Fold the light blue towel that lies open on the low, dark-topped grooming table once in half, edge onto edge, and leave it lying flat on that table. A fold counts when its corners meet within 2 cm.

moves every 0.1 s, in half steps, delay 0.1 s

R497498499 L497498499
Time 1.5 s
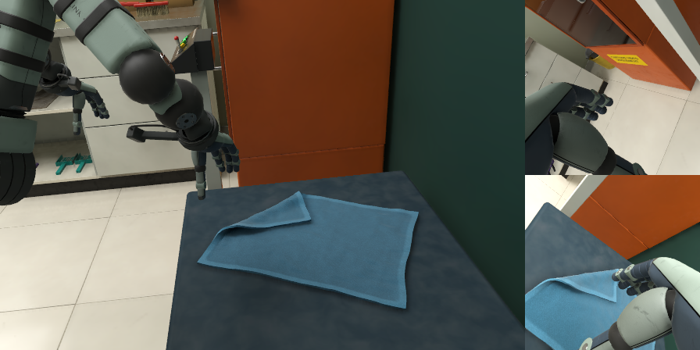C529 R472598424499600500532500595081t513490603i518589604m503590605r489590602e428501411 L397591490499600500468500405080t513510603i518411604m503411605r489410602e330514463

R503502503500508500500t500503501i500497501m500496500r500496500
R511506510500522500500t500507501i500493501m500493500r500493500
R523514522500530500500t500510501i500490501m500490500r500490500
R535520533502532499500t500511500i500489500m500489500r500490500
R545528541502532499500t500511500i500490500m500489500r500489500
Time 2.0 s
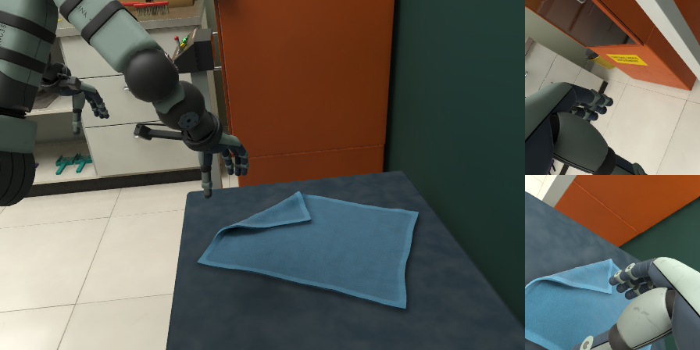C529 R477601428499600500550501586067t513499605i518578606m503580605r490580602e427504417 L397591490499600500468500405080t513510603i518411604m503411605r489410602e330514463

R551532545500532500500t500511500i500490500m500489500r500489500
R554534546499530498500t500511500i500489500m500489500r500489500
R553534548501530497500t500512500i500489500m500488500r500489500
R553536548502532499500t500501500i500499500m500499500r500495500
R553538548502532499500t501513498i500494499m500497499r500495500e504556553
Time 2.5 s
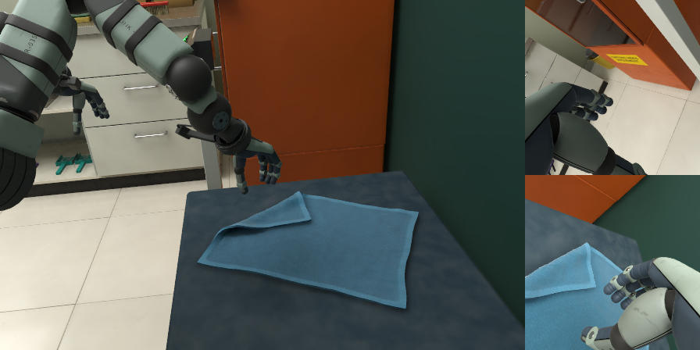C529 R492611441499600500573501568037t513514605i518564606m503564605r490564602e430516431 L397591490499600500468500405080t513510603i518411604m503411605r489410602e330514463

R554538546502532499500t500499500i500497500m500498500r500499500
R554540546500534500500t500503500i500495500m500495500r500496500
R551542545499534498500t500500501m500496500
R549544546501532497500t501516497i500492498m500497499
R545542541502532499500t500501500i500499500m500499500
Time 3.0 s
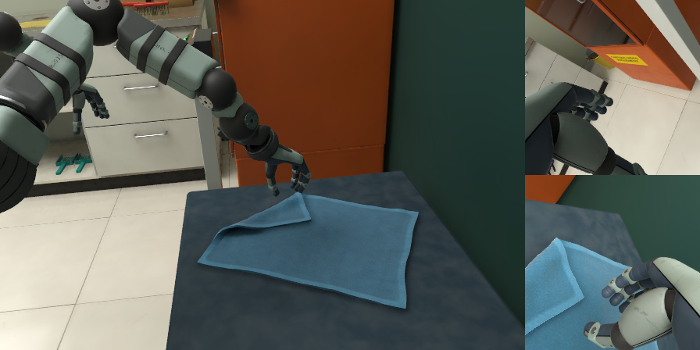C529 R507623454500600500590500544027t513520604i518559605m503560605r490560602e432530441 L397591490499600500468500405080t513510603i518411604m503411605r489410602e330514463

R539542533502532499500t499499500i500501500
R528538522501532497500t499494501
R515530513499532498500
R505518506500524500500
hold
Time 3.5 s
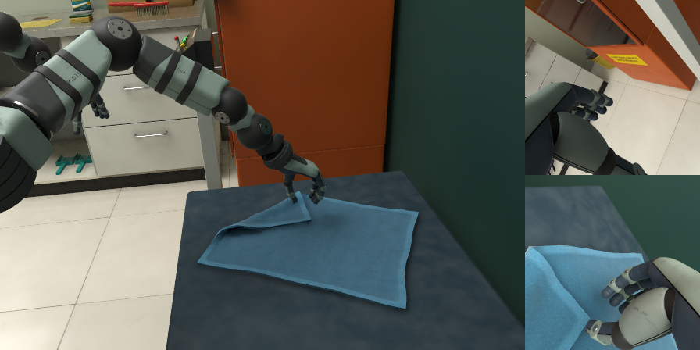C529 R514632460500600500599500517028t512520604i518559605m503560605r490560602e434540445 L397591490499600500468500405080t513510603i518411604m503411605r489410602e330514463

hold
hold
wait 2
R497496497
hold
hold
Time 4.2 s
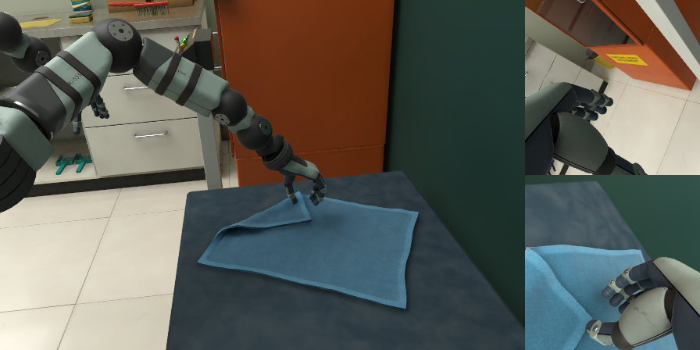C529 R514632459500600500599500516028t512519604i518560605m503560605r490560602e434540445 L397591490499600500468500405080t513510603i518411604m503411605r489410602e330514463

R497498499
R497508499500502500500
R495522498
R497534497
R497538499
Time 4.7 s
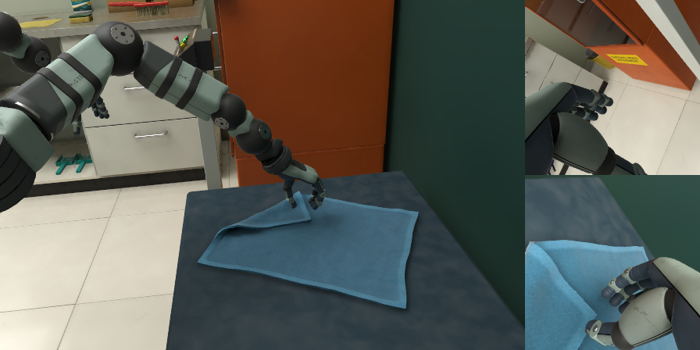C529 R514637459500600500599500515028t512519604i518560605m503560605r490560602e435543446 L397591490499600500468500405080t513510603i518411604m503411605r489410602e330514463

R497534499502502499500
R497526499
R497514499
hold
hold
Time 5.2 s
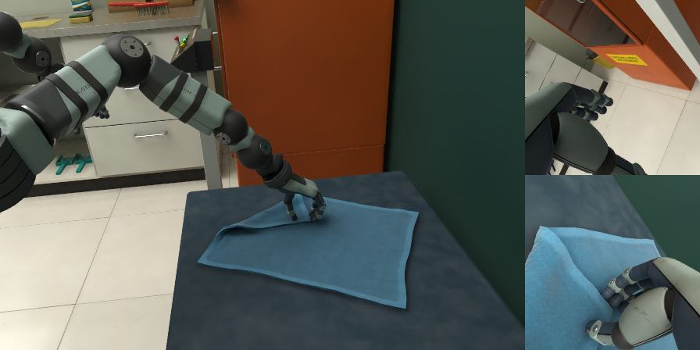C529 R513643459500600501599500514028t512520604i518560605m503560605r490560602e436548447 L397591490499600500468500405080t513510603i518411604m503411605r489410602e330514463

hold
hold
R497500499
R497502499
R498502501
Rt500499500
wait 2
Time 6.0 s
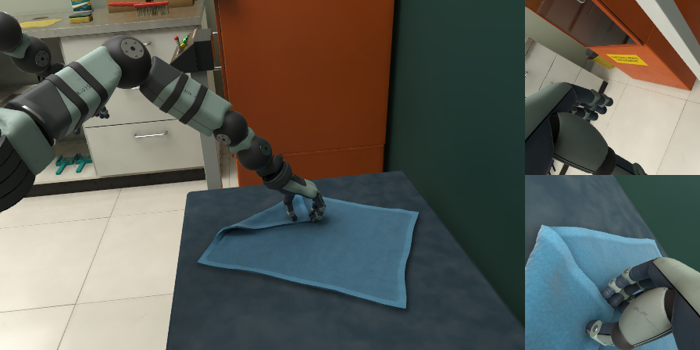C529 R513644459500600501599500515028t512519604i518559605m503560605r490560602e437548447 L397591490499600500468500405080t513510603i518411604m503411605r489410602e330514463

R499502498
R499504498t501499500
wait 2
R497498499
R497494499t501500500i500499500m500499500r500498500
R495494498i500500501m500499500r500496500e492504506
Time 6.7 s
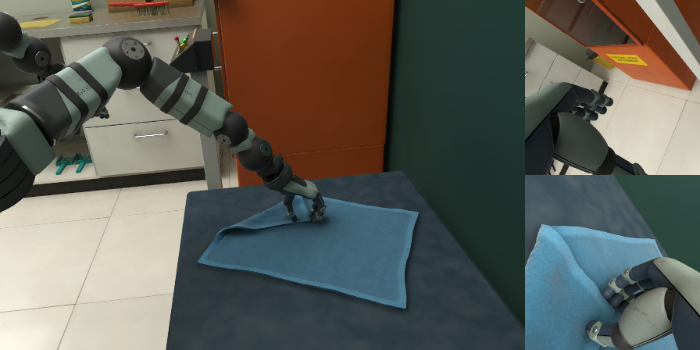C529 R514644459500600501599500515028t512519604i518559605m503560605r490560602e437548447 L397591490499600500468500405080t513510603i518411604m503411605r489410602e330514463

R492496497t501505500i500497500r500495500
R490498498t501510498i500494499m500497499
R490498498t501513497i500492498m500496499r500497500
R493498499m500496499r500497500
R493498499t500507499i500496499m500497500
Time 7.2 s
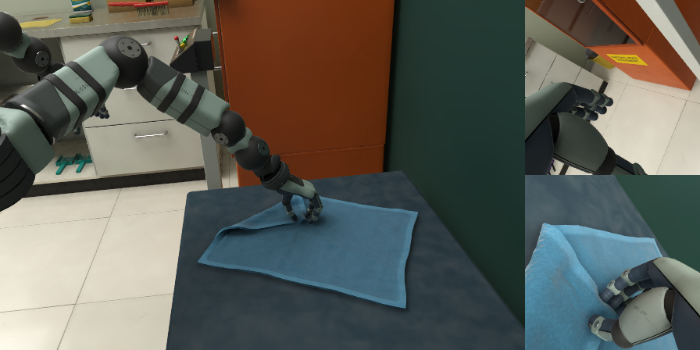C529 R512643459500600500599500515013t514529602i518553604m503557604r490554602e435548448 L397591490499600500468500405080t513510603i518411604m503411605r489410602e330514463

R491498500m500497500r500498500
R490496498t500503500i500497500r500498500
R492496497t500503499i500496499m500497499r500497500
R493496499t500504499m500497499r500497500
R490486507i500496499
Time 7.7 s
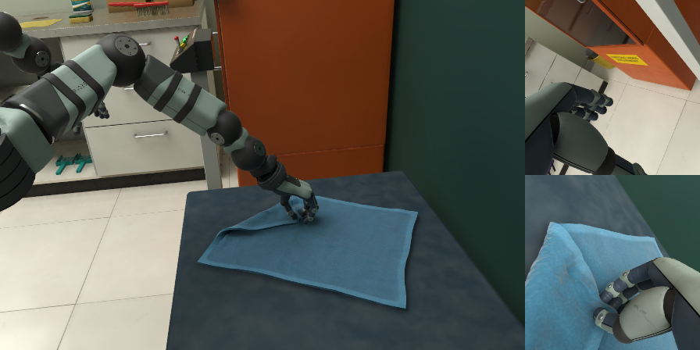C529 R510643459500600501599500515006t514533602i518550604m503553604r490550602e433547448 L397591490499600500468500405080t513510603i518411604m503411605r489410602e330514463

R484470518m500497500
R479454531t500504499r500499500
R473442541t500505499i499496499r500499500
R466440546m500497499r500498500
R465446549i500495499m500496499
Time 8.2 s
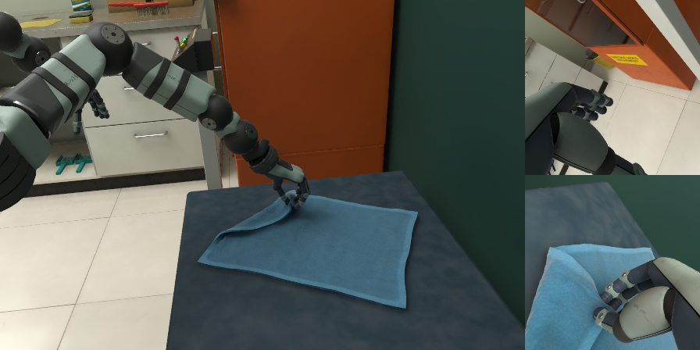C529 R505633467500600501599500514005t514534602i517550604m503553605r490548602e426539449 L397591490499600500468500405080t513510603i518411604m503411605r489410602e330514463

R471466542t500505498
R477484532t500506498r500499500
R487494519i500494498m500496499r500499500
R494496507500500500500
hold
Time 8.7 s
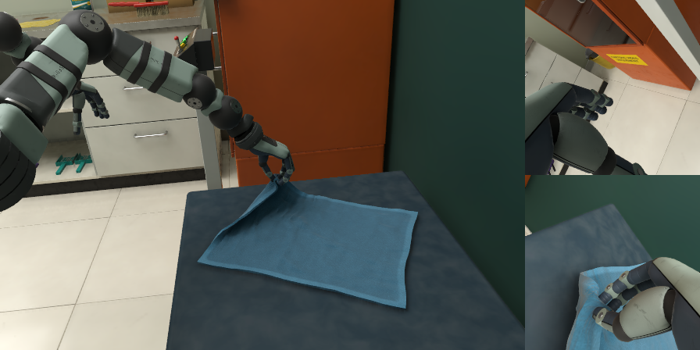C529 R500627475500600500599500514004t514533603i518549605m503551605r490546602e421537449 L397591490499600500468500405080t513510603i518411604m503411605r489410602e330514463

Rt500507498r500499500
hold
Rm501496498
Ri499494498
R496500502
R490508511
R482516524
R476526535
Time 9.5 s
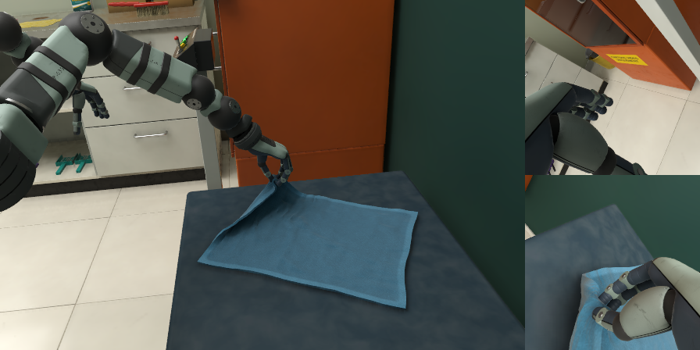C529 R498629478500600500599500514004t514533603i518549605m504551605r490545602e420539450 L397591490499600500468500405080t513510603i518411604m503411605r489410602e330514463

R473532541
R473538541
R476538535
R481532526
R486520517m500496499
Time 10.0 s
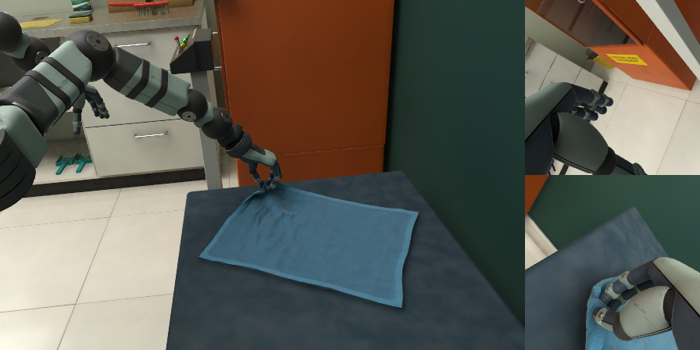C529 R492639488500600500599500514004t514533603i518549605m504551605r490545602e418547453 L397591490499600500468500405080t513510603i518411604m503411605r489410602e330514463

Rt499501499i500499499m500499499r500504500
Rt498493501i500504500m500503500r500508500
Rt498490502i500506501m500504500r500508500
Rt498490501i500506501m500504500r500507500
Rt499494501
